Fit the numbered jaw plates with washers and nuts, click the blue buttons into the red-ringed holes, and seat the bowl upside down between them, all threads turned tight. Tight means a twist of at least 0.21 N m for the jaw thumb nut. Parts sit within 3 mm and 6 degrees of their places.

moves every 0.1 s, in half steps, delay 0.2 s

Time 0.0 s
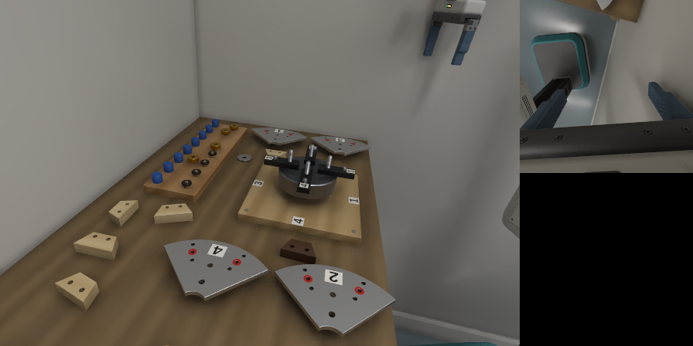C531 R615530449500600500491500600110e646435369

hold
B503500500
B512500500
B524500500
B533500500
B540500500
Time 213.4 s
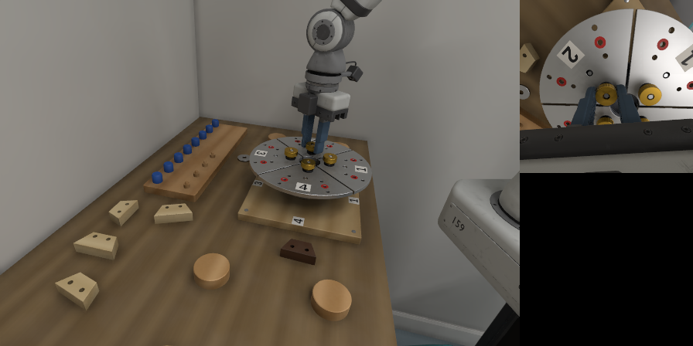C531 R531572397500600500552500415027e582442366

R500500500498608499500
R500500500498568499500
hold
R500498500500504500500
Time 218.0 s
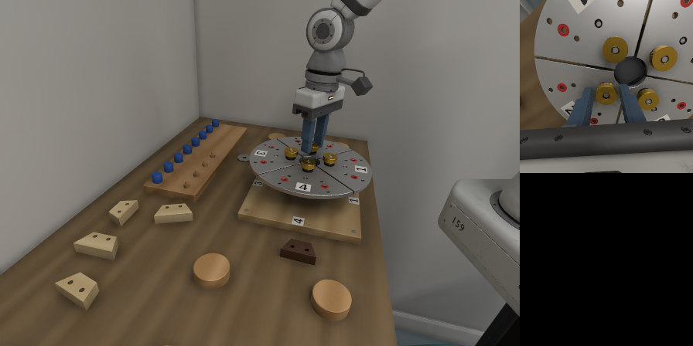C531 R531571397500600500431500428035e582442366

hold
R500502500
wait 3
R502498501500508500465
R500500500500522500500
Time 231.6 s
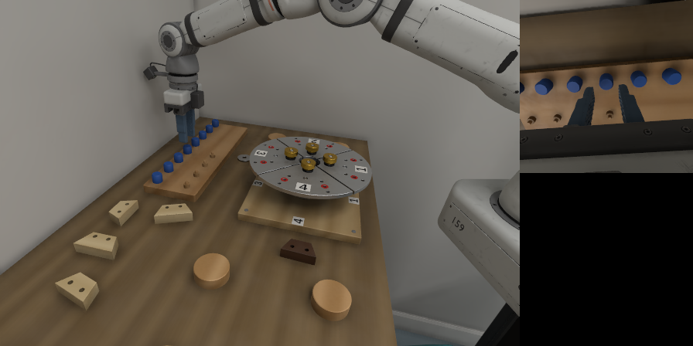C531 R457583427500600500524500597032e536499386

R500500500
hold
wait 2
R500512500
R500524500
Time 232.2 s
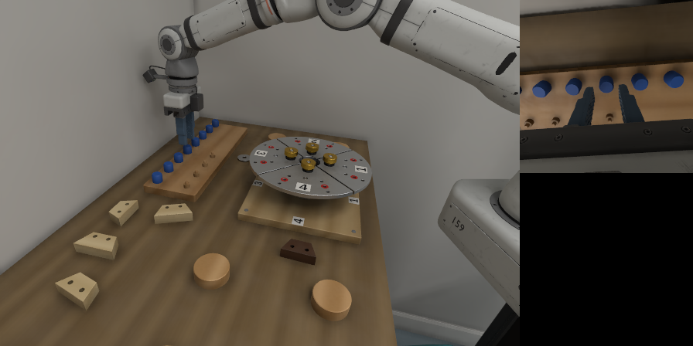C531 R456584427500600500524500597032e535499386

R500530500
R500526500
R500518500
R500510500
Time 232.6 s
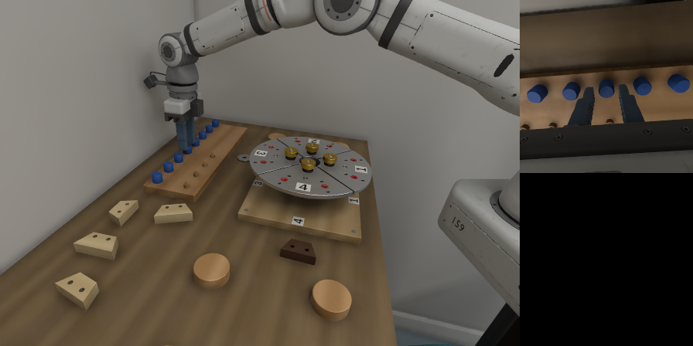C531 R456589427500600500524500597032e535502387

hold
R502502501
R502502501499500502468
R500500500
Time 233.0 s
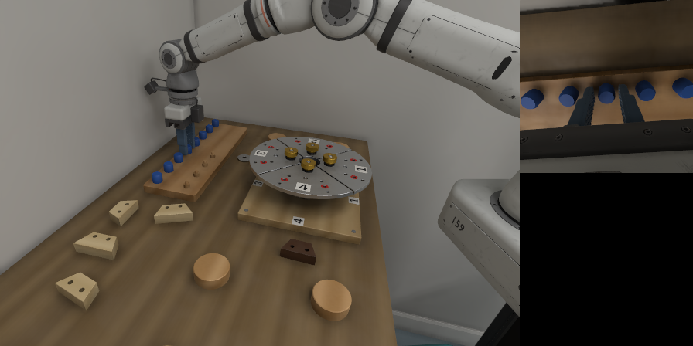C531 R456591427500600500524500597032e534503387

hold
hold
hold
hold
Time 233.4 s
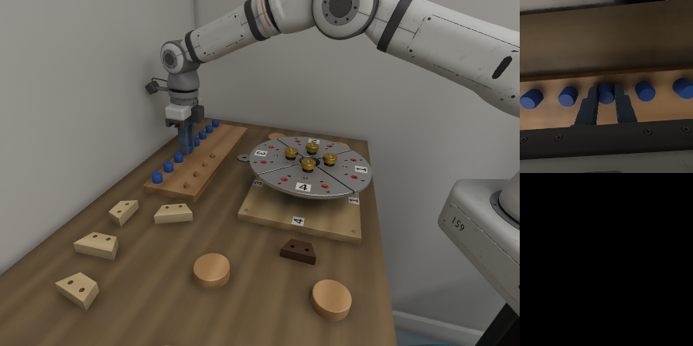C531 R456592427500600499524501597020e534503387

R500482500
R503462499
R512444491
R525436478
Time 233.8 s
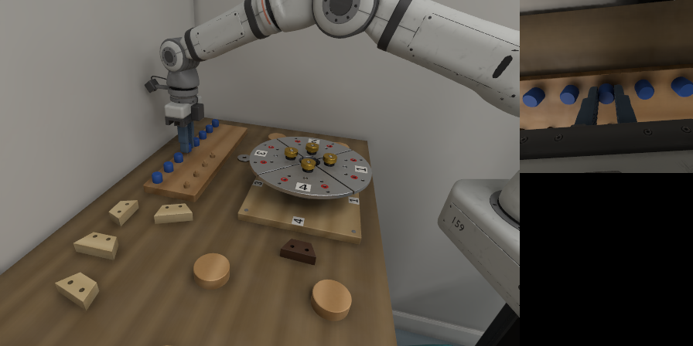C531 R456589427500600499524501597020e535502387

R547440458
R569452442
R582458433501500498500
R584460429
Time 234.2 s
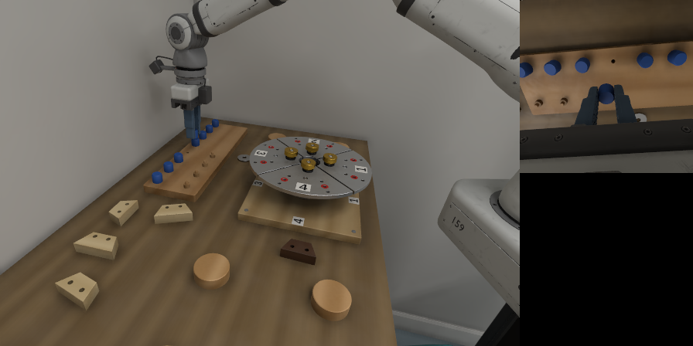C531 R464577421499600500524501597020e540487383

R582460428
R582462428
R584468429
R585476428
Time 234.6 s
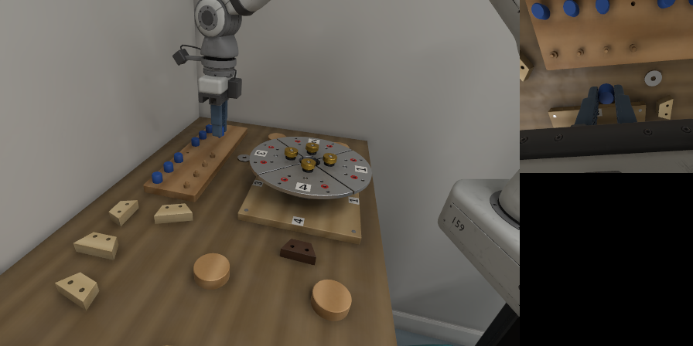C531 R482568406499600500524500597020e553464374

R586484426
R586490426
R586494426
R586498426
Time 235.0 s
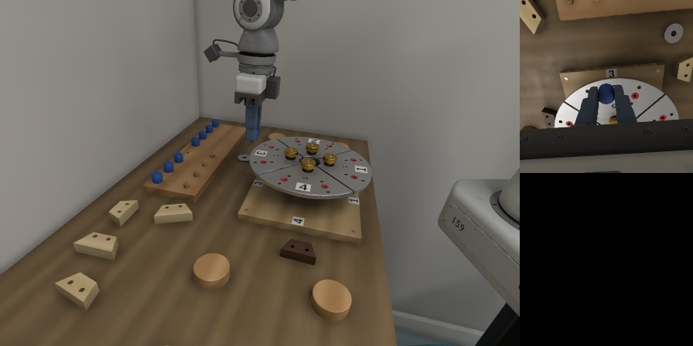C531 R501564390499600500524500597020e567449364

R586498426
R583498427
R575500436
R561504446
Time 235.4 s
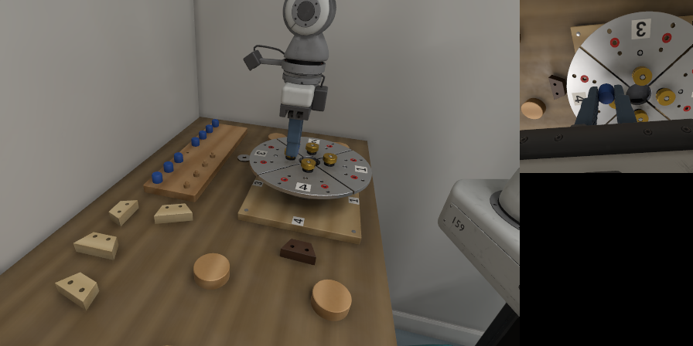C531 R520563374499600500524500597020e581440355

R541516464
R522528480
R509526494
R503518499
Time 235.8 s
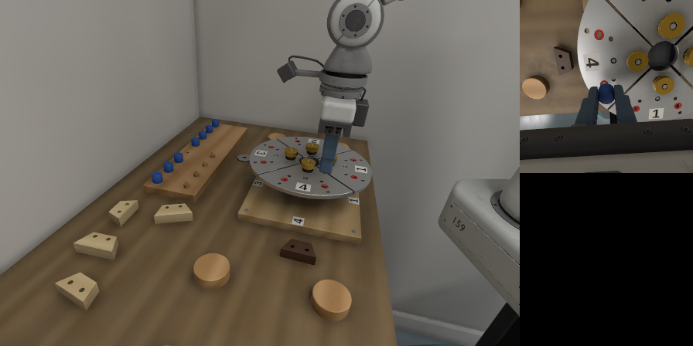C531 R532566364500600500524500597020e591437350

R500510500
hold
hold
hold
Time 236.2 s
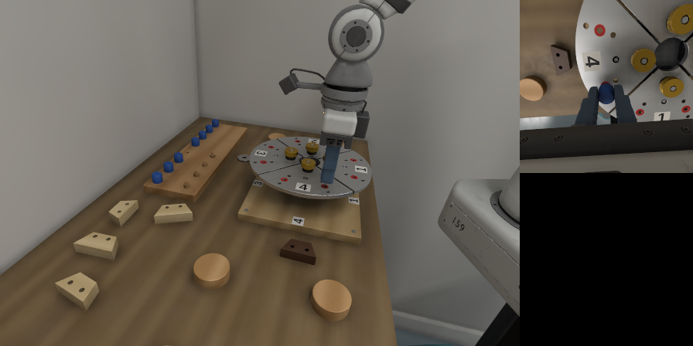C531 R532570363500600500524500597020e588437351

R500500500
R500502500
R501504498
R501506498
R500508500
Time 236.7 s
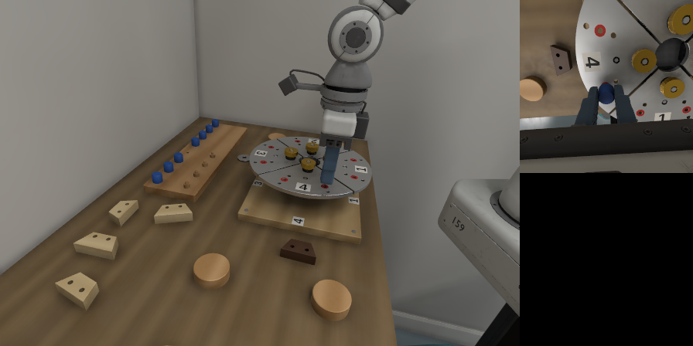C531 R532570363500600500524500597020e587438351

R500508500
R500508500
R500508500
R502508501
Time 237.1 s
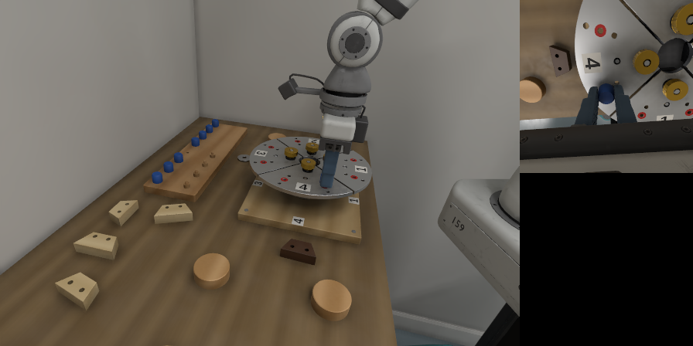C531 R532572363500600500524500597020e586438351

R502506501
hold
hold
R502506501
R502512501
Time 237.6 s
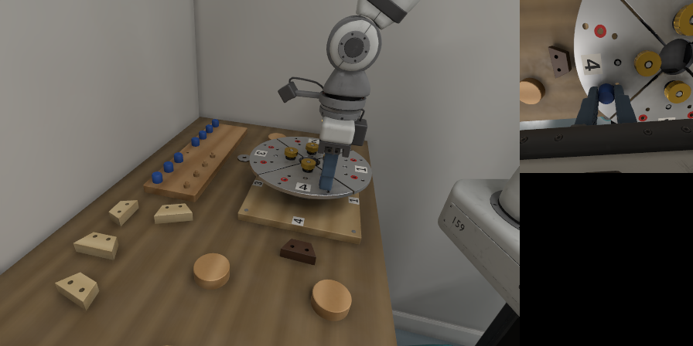C531 R532573363500600500524500597020e585439351

R502516501
R502520501
R502522501
R502522501
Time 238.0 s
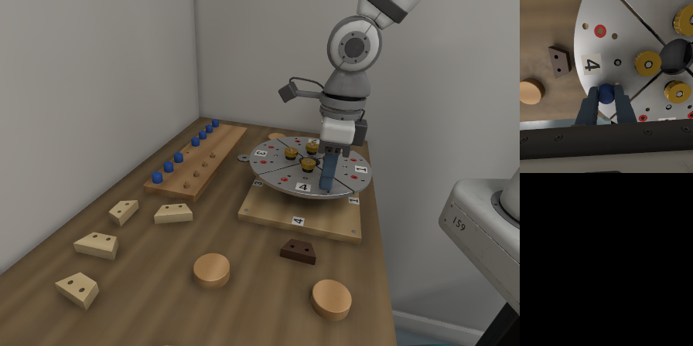C531 R532573363499600500524500597020e584439351

R502522501
hold
R502516501
R502510501
R502506501
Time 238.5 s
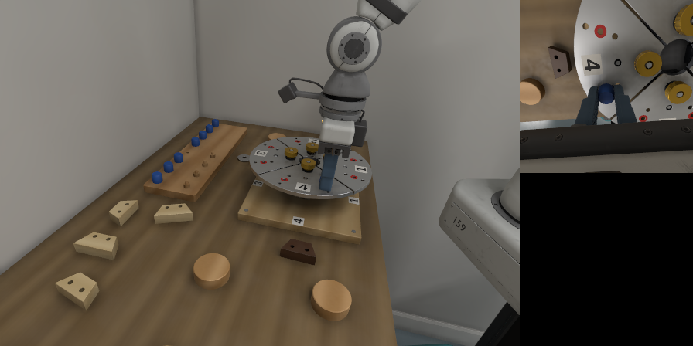C531 R532573363499600500524500597020e584439351

R502502501
hold
hold
R502502501500500500512
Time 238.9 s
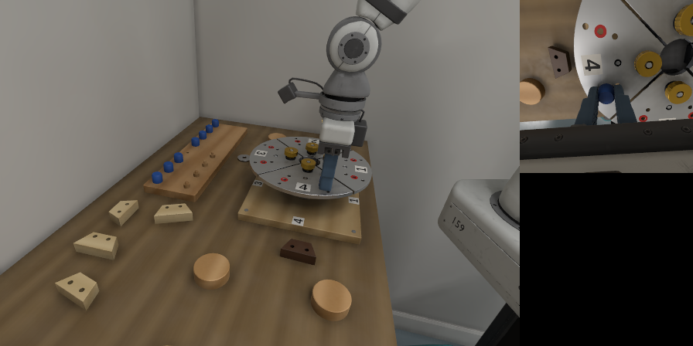C531 R532573363499600500524500597020e585439351

hold
hold
hold
hold
hold
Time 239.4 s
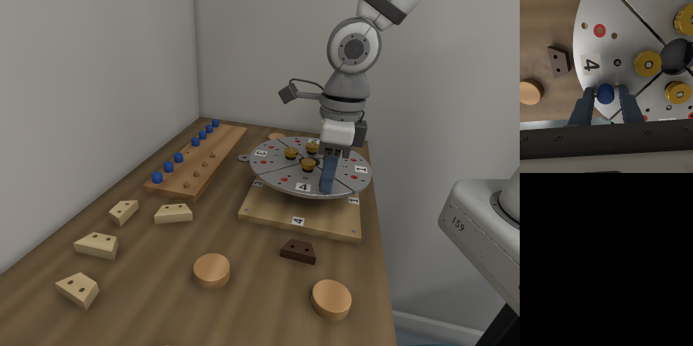C531 R532573363499600500524500597032e585439351

R500490500
R500472500
R493462507
R479462522
R459474543
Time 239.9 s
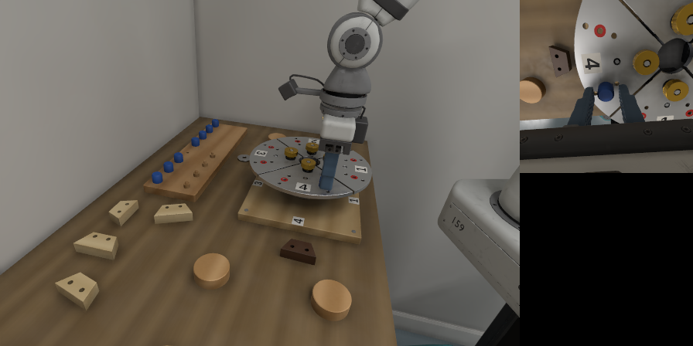C531 R532571363500600500524500597032e587438351

R439490564
R428500575
R423504582
R422502584
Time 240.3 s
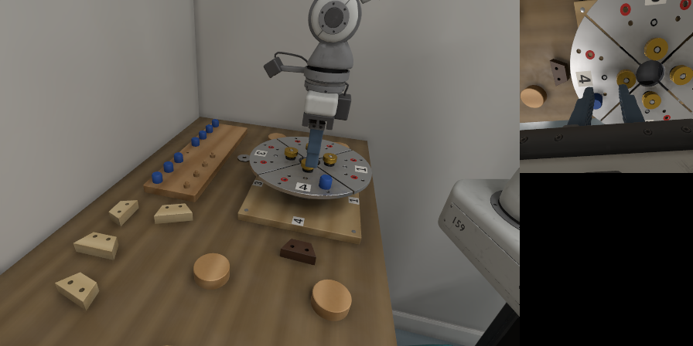C531 R524565372499600500524500597032e585439354

R423502582
R423506582
R423510582
R423514582
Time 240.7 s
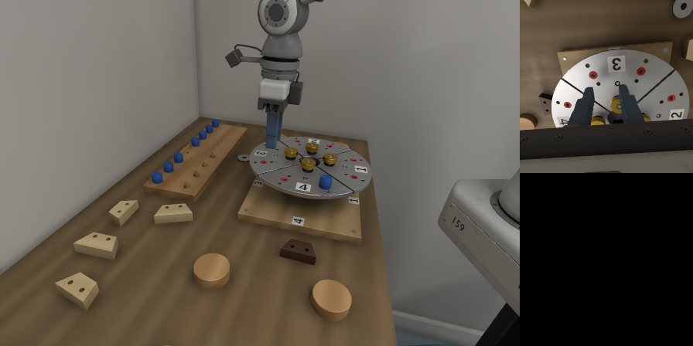C531 R507565390500600499524501597032e572446363

R424518580
R424522580
R424526580
R424530580
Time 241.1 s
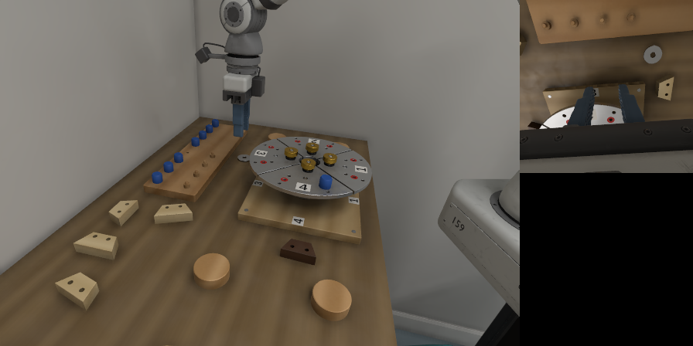C531 R490568408500600499524501597032e559458373

R425530579
R427528577
R428528575
R439532564
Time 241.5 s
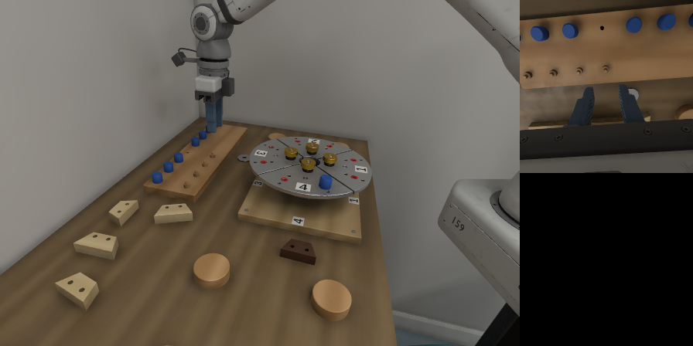C531 R473574425500600499524500597032e547477384

R459536543
R478532524
R490522508
R497512501
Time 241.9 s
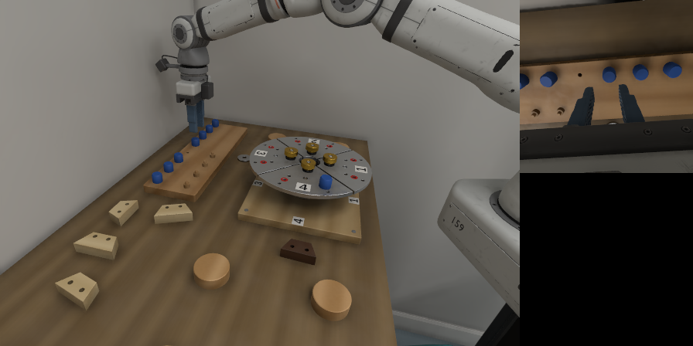C531 R461581438500600499524500597032e538501392

hold
R500500500
R500500500
hold
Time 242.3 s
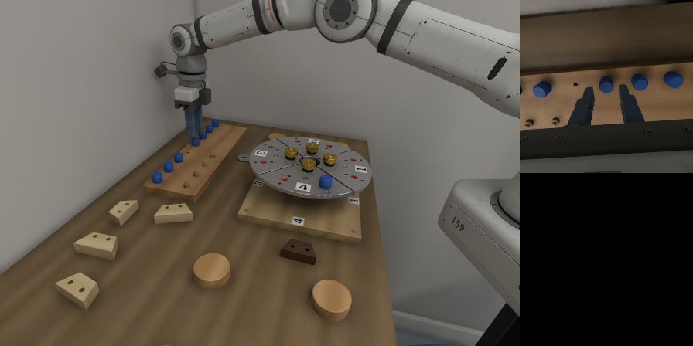C531 R459584439500600500524500597032e537505393

hold
R500512500
R500524500
R500530500
R501526498
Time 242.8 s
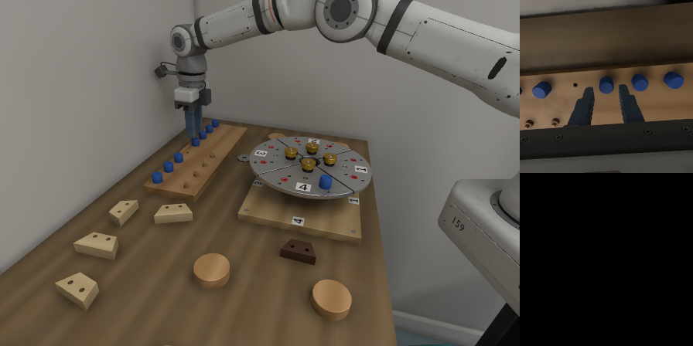C531 R459585439500600500524500597032e537505393

R500518500
R500510500
hold
hold
